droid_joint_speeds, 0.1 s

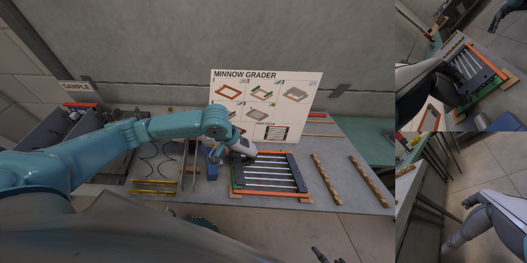R joints -29 73 -54 123 -49 -75 -132, 212 -399 783, 84 22 -49, 0 -91 -42, 96, tips 15 -12 123, 21 106 124, 4 106 125. L joints 57 19 -67 113 53 -72 6, 379 -52 925, 0 -1 -100, -27 96 -1, 26, tips 15 -25 124, 24 -66 125, 7 -66 125. Torso joints 321. Base. Head 18 52. Camera 135 24 1369, 58 19 -79, 32 -95 0

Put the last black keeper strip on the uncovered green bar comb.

[0.00, 0.00, 0.00, 0.00, 0.00, 0.00, 0.00, 0.00, 0.000, 0.000, 0.000, 0.000, 0.000, 0.000, 0.000, 0.000, 0.000, -0.02, -0.02, -0.06, -0.03, -0.05, 0.01, -0.04, 0.88, 0.000, 0.000, 0.000, 0.000, 0.000, 0.000, 0.000, 0.000, 0.000, 0.000, 0.000, 0.000, 0.00, 0.00, 0.00]
